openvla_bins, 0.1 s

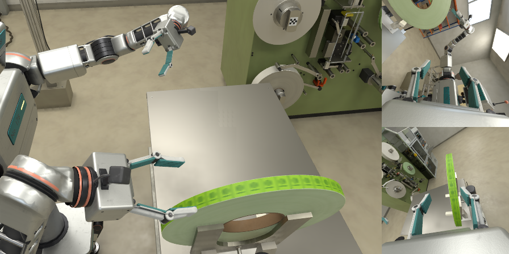R -19 112 635, 80 10 59, 24 85 -46, 88. L -120 -222 1128, -27 75 -60, -49 -65 -59, 88. Camera 2045, 2 -72 -69

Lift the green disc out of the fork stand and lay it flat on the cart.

131 131 127 124 127 133 155 132 131 128 131 123 127 156
